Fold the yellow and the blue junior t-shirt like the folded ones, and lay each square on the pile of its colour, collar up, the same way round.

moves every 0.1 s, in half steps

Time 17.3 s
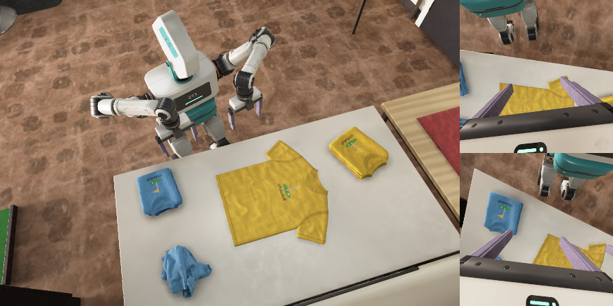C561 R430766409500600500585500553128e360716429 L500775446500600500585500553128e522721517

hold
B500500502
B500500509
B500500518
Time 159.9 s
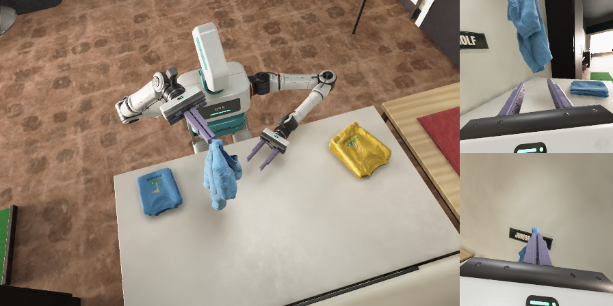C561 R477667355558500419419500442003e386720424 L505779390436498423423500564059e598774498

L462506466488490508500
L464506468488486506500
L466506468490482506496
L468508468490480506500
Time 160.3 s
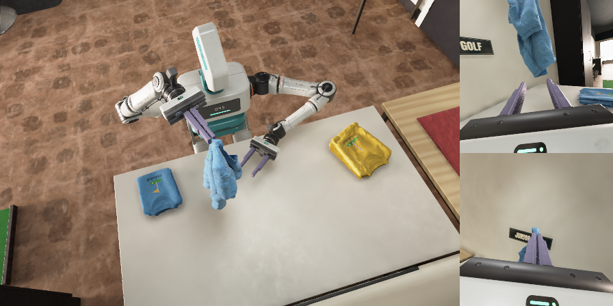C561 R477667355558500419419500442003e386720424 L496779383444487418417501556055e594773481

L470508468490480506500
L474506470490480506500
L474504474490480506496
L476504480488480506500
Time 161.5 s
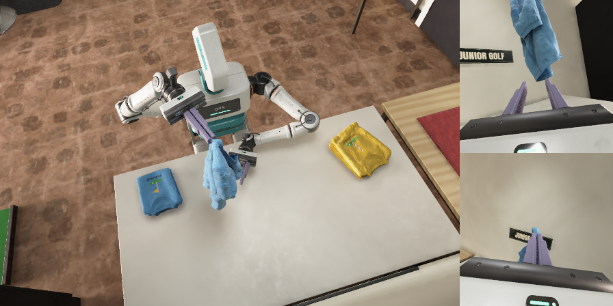C561 R477667355558500419419500442003e386720424 L485782374475469408404500526048e574785449

hold
hold
L492500500496492500500
L486500502494482500500
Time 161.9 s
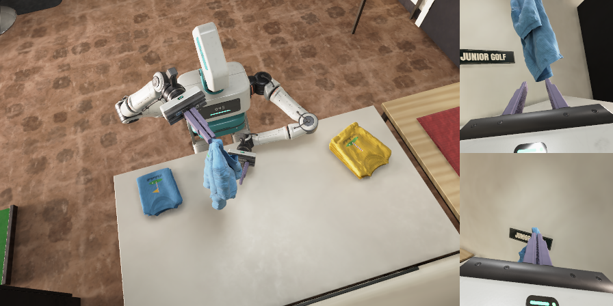C561 R477667355558500419419500442003e386720424 L484782374479467408403501522048e572786447

L482502504492478500500
L484502508492478500497
L486500512492478502500
L488500514492478502500
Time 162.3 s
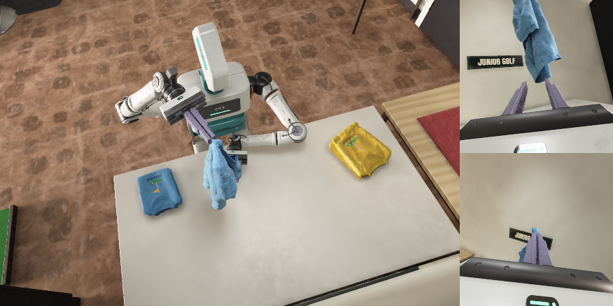C561 R477667355558500419419500442003e386720424 L481782376495462408400501505045e560793439

L488500514492480500500
L490498514494484500500e458528486
L494500512496488500500e472530496
L498502508e484524502
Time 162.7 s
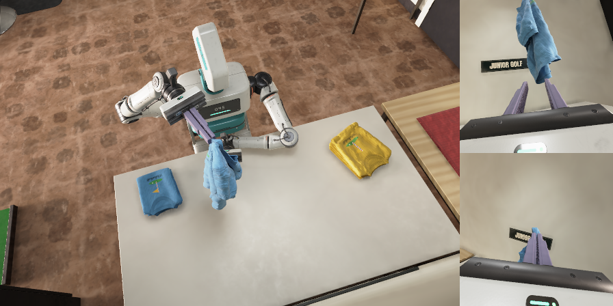C561 R477667355558500419419500442003e386720425 L479782379505458409400501494045e550800436

L500500504498498500500
R500500500
hold
hold
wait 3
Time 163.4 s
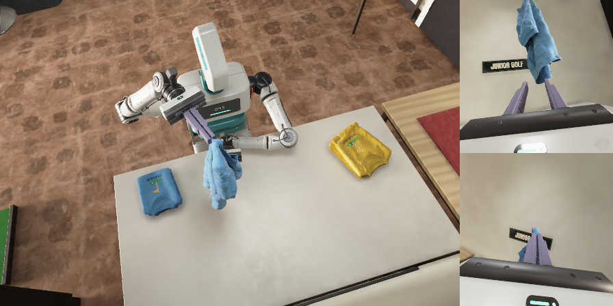C561 R477667355558500419419500442003e386720425 L479782379506457410400500494045e550801437

L498498498e496508502
L498496492500498500497e496516504
L496494486498498500500e492508500
L496490480498498500500
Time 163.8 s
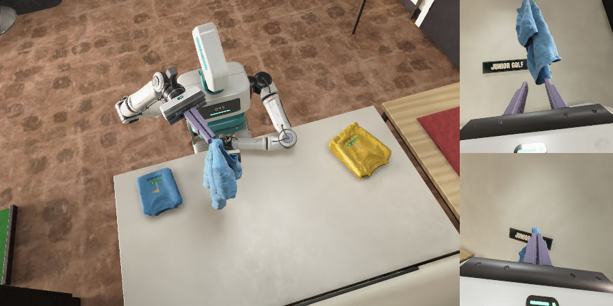C561 R477667355558500419419500442003e386720425 L478781377507457410400500492042e549803437

L496484474498496500500
L496484472498496500500
L498482472498496500500
L500482474498496500500
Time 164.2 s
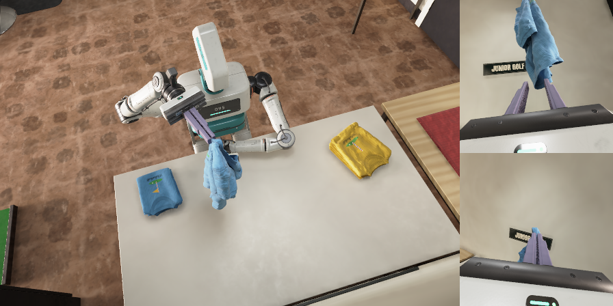C561 R477667355558500419419500442003e386720425 L478777371510455411401500489042e546801435

L502482474496496500500
L504480474496498500497
L506478476
L506478476498500498500
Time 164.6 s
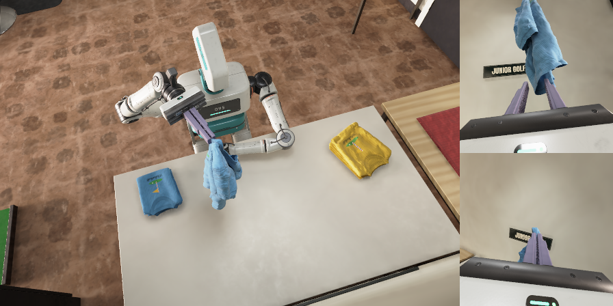C561 R477667355558500419419500442003e386720425 L479772365511453412401500488042e545799434

L506480478498498498500
L506484482498498500500
L504488488
L502492492498500500500
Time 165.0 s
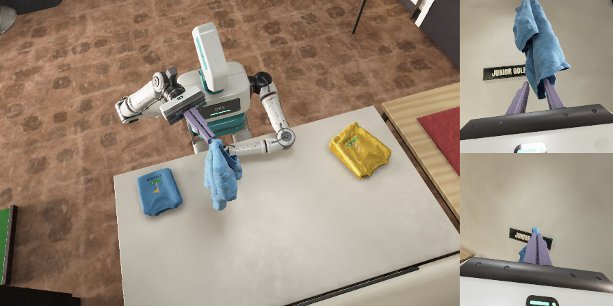C561 R477667355558500419419500442003e386720425 L480769361512452413401500486039e545797434

hold
hold
hold
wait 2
L500500502
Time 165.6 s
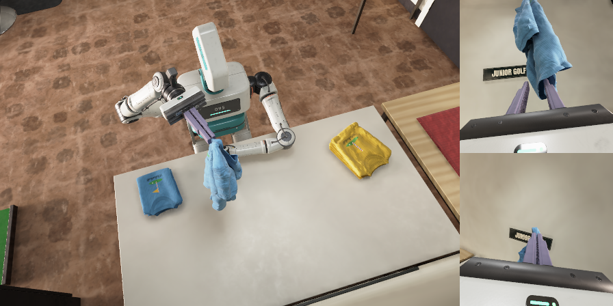C561 R477667355558500419419500442003e386720425 L480769361512451413401500487039e545797434

hold
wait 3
L500500498500500500489
L502498498500500500477
L502496496
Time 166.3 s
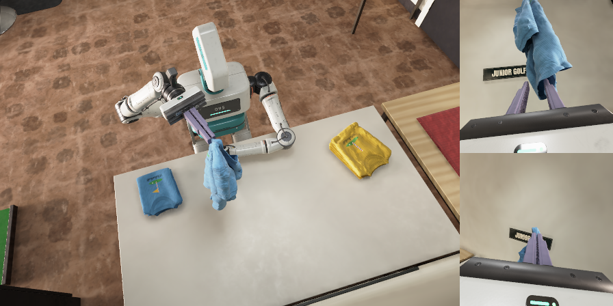C561 R477667355558500419419500442003e386720425 L480769361512451413401500486034e546797434

L502496496500500500474
L502496496
L504496498
L502498498
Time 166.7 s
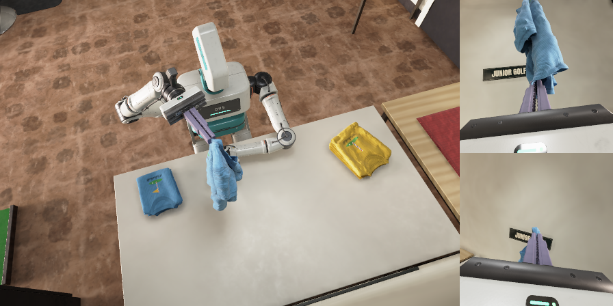C561 R477667355558500419419500442003e386720425 L480768360512451413401500487005e546796434

hold
L500500500
L500500500500500500495
hold
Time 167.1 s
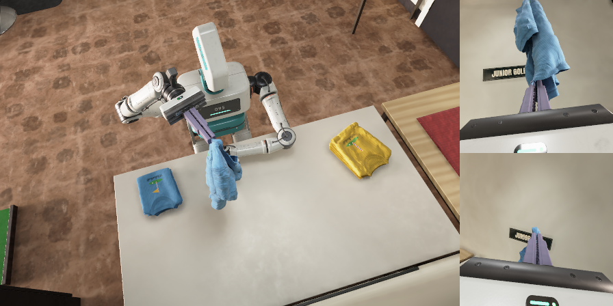C561 R477667355558500419419500442003e386720425 L480768360512451413401500487005e546796434

hold
L500498500
hold
hold
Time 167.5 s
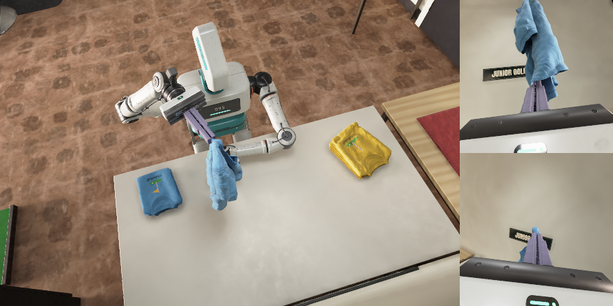C561 R477667355558500419419500442003e386720425 L480767360512451413401500487002e546796434

hold
hold
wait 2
R498502500 L506498500500502500500
R494504498500498500500 L514492500502504500500
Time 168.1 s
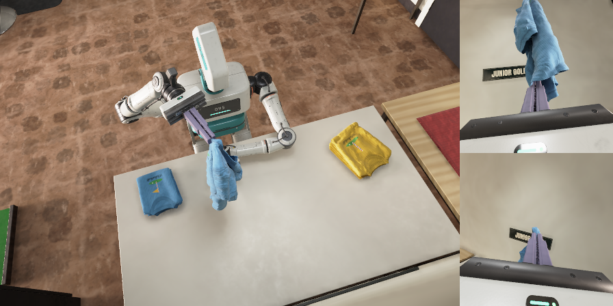C561 R477667355558500419419500442003e386720424 L481767360511451413401500487002e547796434

R488506496 L524482500504508500500e542478512
R482510496502496502500 L532476500506514500500e556472520
R478516494502496502500 L538468500506516500500e568466528
R478522492502496502500 L542462500506518500500
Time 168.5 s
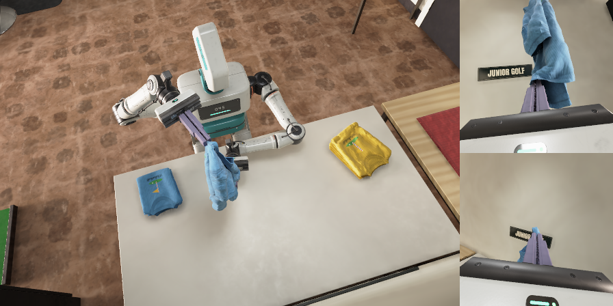C561 R473670354560501420420500440003e382722423 L488762360503455411400500496002e558790438

R476526494502496502500 L542458500508518500500
R476526496502496502500 L542456500508520500500
R476528494502494502500 L538454502508520498500
R476532494502494502500 L538452502508518498500
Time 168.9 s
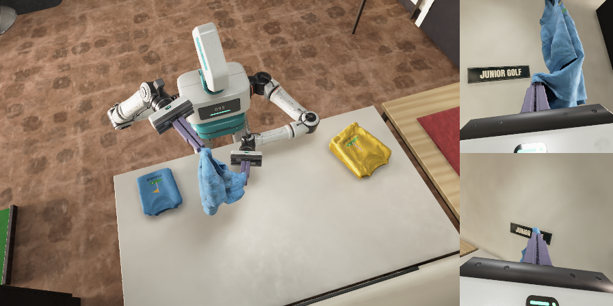C561 R468676353563503422422500437003e375727422 L497753360490460409401501511002e574782448

R474534494502496502500 L534450504508518500500
R476536494502496502500 L532448506508518500500
R476538494504494502500 L530446506508516500500
R474542494504492502500e464526502 L528444508510512498500
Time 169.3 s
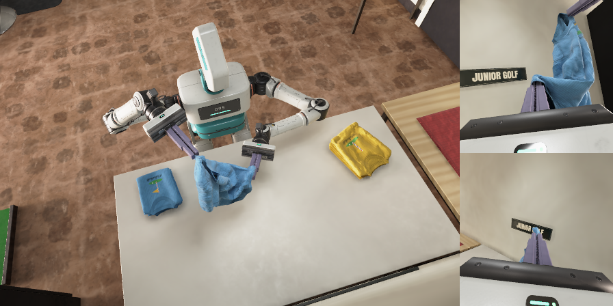C561 R463684352566506425425500434003e368733421 L504741361478466409403500524002e584773460

R472546494502492502500 L526440508510506496500
R472552496502492504500 L526436508512504496500
R472560494504492504500 L526434508514504496500
R470562496504492504500 L526430508512504496500
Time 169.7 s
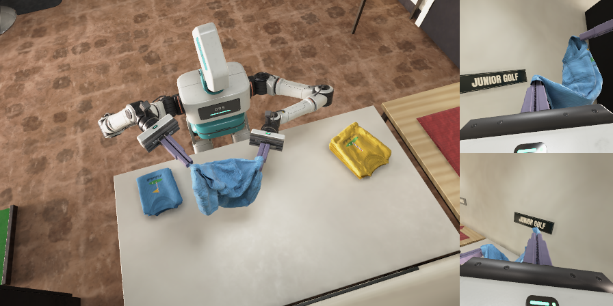C561 R456696351570509429429500430003e359741421 L510727363473475407404501528002e587760469

R470564496504490504500 L524428508512504498500
R474566498504490504500 L522430506514504498500e492426544
R478566498504492504500 L518430504514504496500
R482562500502492502500 L514430504512504496500
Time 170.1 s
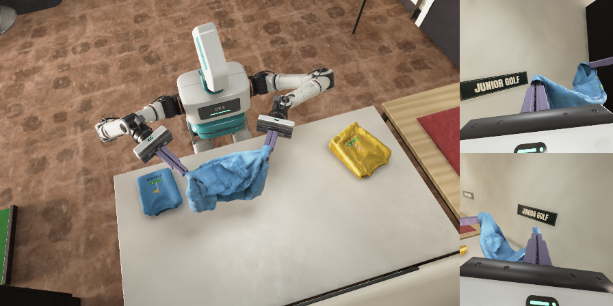C561 R450710350574512434433500425003e351751423 L515711364470485406405501531002e586744478

R488560502502490504500 L508434504512502498500
R494556504504490504500 L502438502512500498500
R500552506504490504500 L500440502510496498500
R504550508502490504500 L498442502508494498500
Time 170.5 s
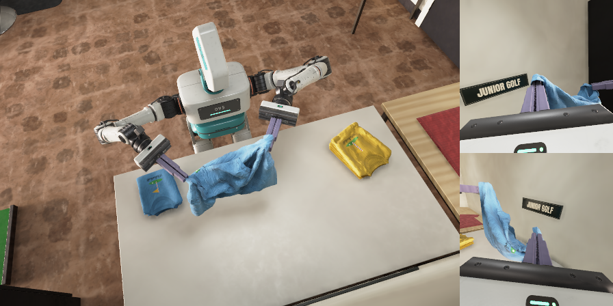C561 R449723351578515440439500421003e347758425 L516697364470493405405500530002e579732482

R506548510502488502500 L496444502508492498500
R508548510502488502500 L494444504508492500500
R512548512502488504500 L492444504508492500500e458462494
R516548514502488504500e492512506 L492446502508492498500e454460494
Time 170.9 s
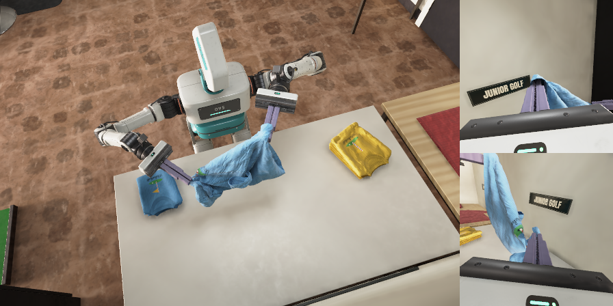C561 R451733353583518447446500416003e344763426 L515684365475500403403499525002e571724481

R520546514502490504500 L490446502508490498500
R522542516502490504500 L486448502506490498500
R522540516502490502500 L486454502506492498500
R522534514502490502500 L488460502504494500500
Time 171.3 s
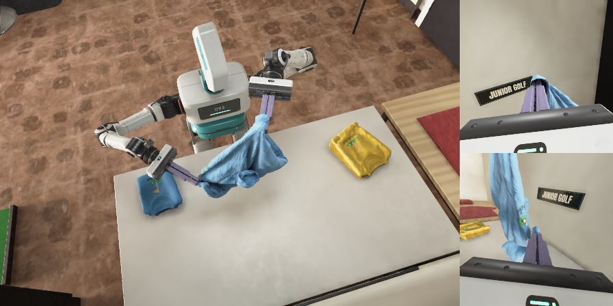C561 R455743357587520454453500412003e344765426 L512673365481507402402500519002e560716478

R516524510 L492472502502494500500
R510514506500496502500 L494482500
R504506504 L498488500500498500500
hold
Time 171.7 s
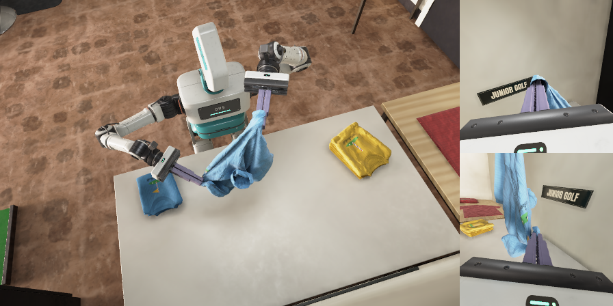C561 R458746358588521457456500410003e344766426 L510669365484509402401500516002e555714476

R500502500 L502498502
hold
L502498500
hold
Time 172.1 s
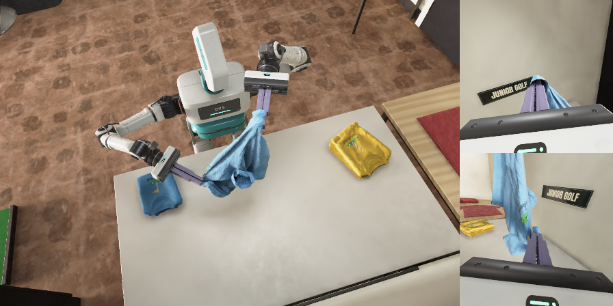C561 R458746358588521457456500410003e344766426 L510669366484509402401500516002e555714476

hold
hold
hold
hold
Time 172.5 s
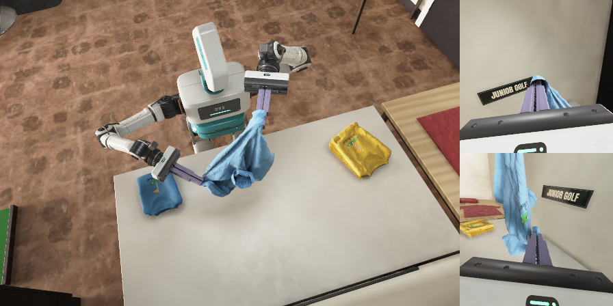C561 R458746358588521457456500410003e344766426 L510669366484509402401500516002e555714476

hold
hold
hold
hold
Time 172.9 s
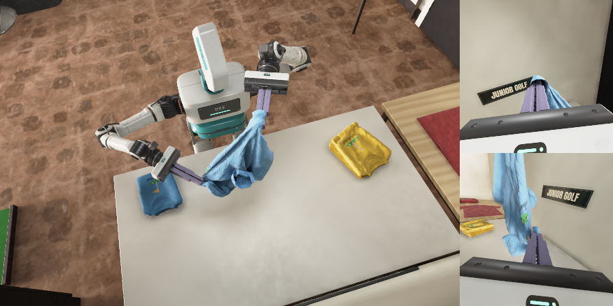C561 R458746358588521457456500410003e344766426 L510669366484509402401500516002e555714476

hold
hold
hold
hold
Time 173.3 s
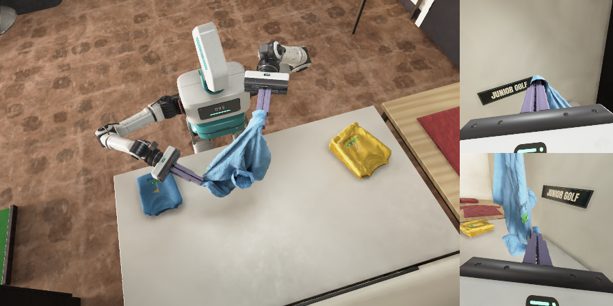C561 R458746358588521457456500410003e344766426 L510669366484509402401500516002e555714476

hold
hold
hold
hold
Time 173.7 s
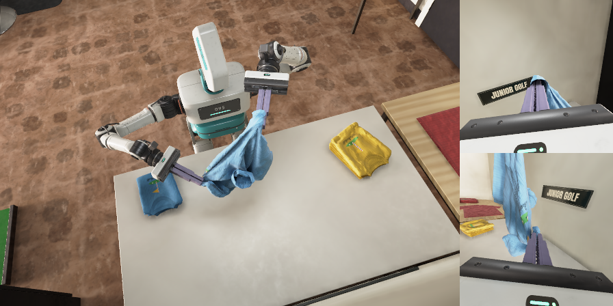C561 R458746358588521457456500410003e344766426 L510669366484509402401500516002e555714476

hold
R498502500500500500517
hold
hold
hold
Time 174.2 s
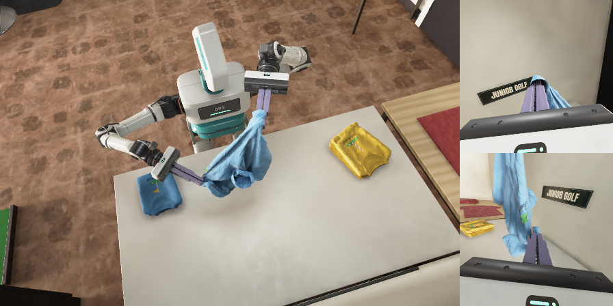C561 R458746358588520457456500410011e344766426 L510669366484508402401500516002e555714476

hold
hold
R500498500500500500520
R496498504
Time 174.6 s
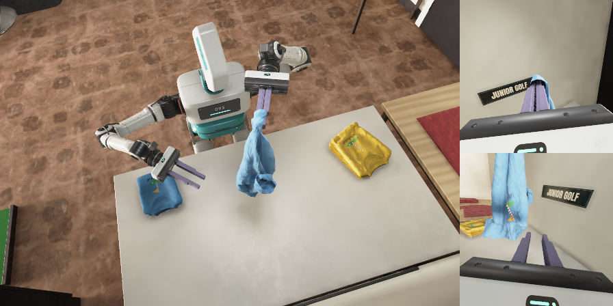C561 R458746358588521457456500410040e344766426 L511669366484508402401500516002e555714477

R488496508
R486496508
R488498510500500500504
R484500518500498500500
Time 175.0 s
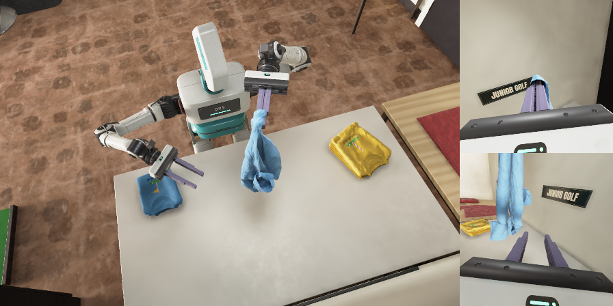C561 R455746360588521457456500410044e342767428 L510669366484508402401500516002e555714476

R476500528498496498504
R476502538498494498500
R478502542500492496500
R484502540500492496500
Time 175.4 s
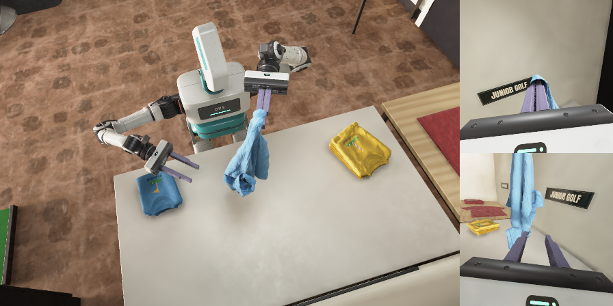C561 R450746368590518461460500408048e337770434 L510669366484508402401500516002e555714476

R490502538498492498500
R498504538498492498500
R508508540500492498503
R522508540500490498500
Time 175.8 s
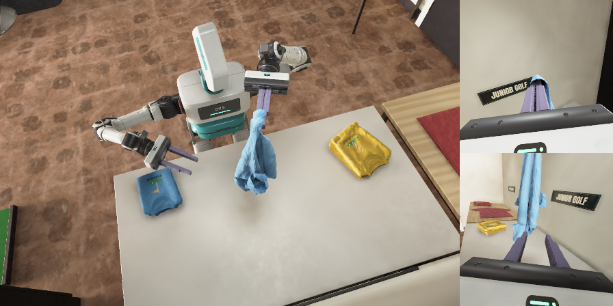C561 R450747377592516466465500406048e335772439 L510669366484508402401500516002e555714476

R532510538500490498500
R536510536500492498500
R536510532498494498500
R530508524498496498500
